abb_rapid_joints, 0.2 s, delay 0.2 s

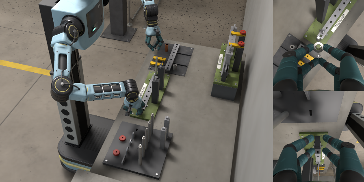R joints 30 64 -49 107 -100 72 31, 411 -249 105, -1 33 -95, -100 0 1, 18, tips 19 -17 131, 19 17 131, -19 17 131, -19 -17 131. L joints 80 76 -98 132 -106 59 -86, 388 196 185, 20 -27 -94, -82 -58 0, 16, tips 18 16 130, 19 -16 131, -19 -5 126, -19 6 127. Torso joints 809. Base. Camera 779 -1359 1319, -23 70 -68, 95 31 0
T_ROB_R: MoveAbsJ [29.5,64.4,-48.8,107.0,-99.6,71.7,31.5], vmax, fine, tool0;
T_ROB_R: g_MoveTo 18.3;
T_ROB_R: Set_thumb [18.6,-17.2,130.8];
T_ROB_R: Set_index [18.6,17.2,131.0];
T_ROB_R: Set_middle [-18.6,17.3,130.9];
T_ROB_R: Set_ring [-18.6,-16.8,130.9];
T_ROB_L: MoveAbsJ [79.9,75.6,-98.4,132.4,-106.0,58.8,-85.6], vmax, fine, tool0;
T_ROB_L: g_MoveTo 16.0;
T_ROB_L: Set_thumb [18.3,15.9,129.9];
T_ROB_L: Set_index [18.6,-16.3,130.6];
T_ROB_L: Set_middle [-18.6,-4.6,126.3];
T_ROB_L: Set_ring [-18.6,5.5,126.7];
Set_torso [809.1];
Set_base [0.0,0.0,0.0];

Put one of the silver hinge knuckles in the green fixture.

T_ROB_R: MoveAbsJ [26.5,66.0,-45.4,89.8,-86.6,68.4,9.2], vmax, fine, tool0;
T_ROB_R: g_MoveTo 18.4;
T_ROB_R: Set_thumb [18.6,-17.3,130.8];
T_ROB_R: Set_index [18.6,17.3,131.0];
T_ROB_R: Set_middle [-18.6,17.4,130.9];
T_ROB_R: Set_ring [-18.6,-16.9,130.9];
T_ROB_L: MoveAbsJ [80.0,75.6,-98.3,132.4,-106.0,58.9,-85.5], vmax, fine, tool0;
T_ROB_L: g_MoveTo 1.1;
T_ROB_L: Set_thumb [18.3,-6.1,119.9];
T_ROB_L: Set_index [18.6,17.7,110.6];
T_ROB_L: Set_middle [-18.6,15.4,113.3];
T_ROB_L: Set_ring [-18.6,-14.5,113.7];
Set_base [-0.1,0.2,0.0];
